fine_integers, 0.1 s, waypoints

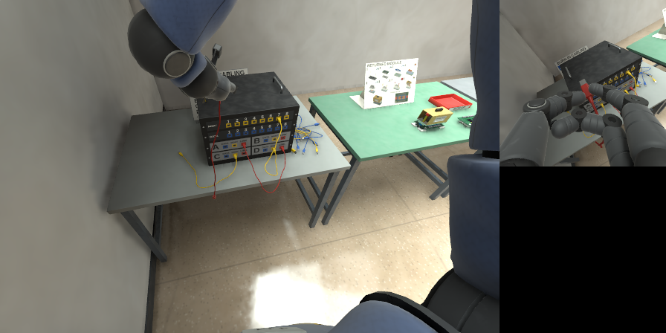R 767 -67 1380, 85 -18 -49, -39 -84 -37, 0, tips 0 -6 169, 15 19 176, -15 -25 119. Base. Head -14 46. Camera 135 -22 1683, 67 -16 -72, -24 -97 0
76691,-6749,138040,-24771,8371,-15158,0,0,-640,16893,1517,1912,17613,-1517,-2513,11889,0,0,0,-2395,8063

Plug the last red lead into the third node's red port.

76678,-6804,134884,-24767,8470,-15203,0,0,797,15995,1517,-116,16841,-1517,-2521,11875,-75,-25,-6,-2379,8057
